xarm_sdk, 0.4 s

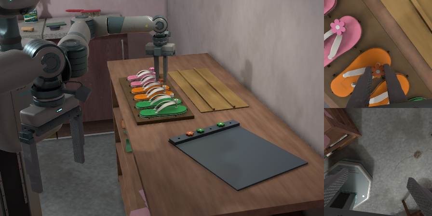R 473 -293 250, 0 0 -100, 0 -100 0, 128. L 108 797 77, 0 0 -100, 98 21 0, 26. Base. Camera 1112 -925 753, -47 80 -38, 87 49 -3
right.set_servo_cartesian([473.3, -292.7, 250.0, -179.8, 0.1, 0.0])
right.set_gripper_position(850)
left.set_servo_cartesian([108.4, 797.1, 76.5, 179.9, -0.2, 102.4])
left.set_gripper_position(171)
base.move(0.0, 0.0, 0.0)

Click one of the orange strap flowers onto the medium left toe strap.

right.set_servo_cartesian([473.4, -292.0, 249.9, -180.0, 0.1, 0.0])
left.set_servo_cartesian([108.3, 796.3, 74.2, 180.0, 0.0, 102.1])
left.set_gripper_position(5)
base.move(0.0, -0.1, 0.0)
